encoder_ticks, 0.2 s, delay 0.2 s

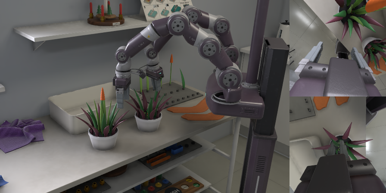R joints -17 22 37 82 -10 51 153, 423 -110 228, -15 -19 -97, -77 63 0, 16. L joints 6 38 6 86 0 51 -6, 524 238 283, 0 0 -100, 0 -100 0, 94. Torso joints 793. Base. Camera 143 1649 922, 18 -90 -39, -98 -20 2
1856,2301,2469,2979,1934,2625,3793,16,2116,2478,2116,3021,2047,2625,1981,94,793,0,0,2048

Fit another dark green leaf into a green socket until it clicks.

1844,2352,2478,2947,1941,2592,3812,0,2117,2477,2116,3021,2048,2625,1980,94,793,0,0,2048
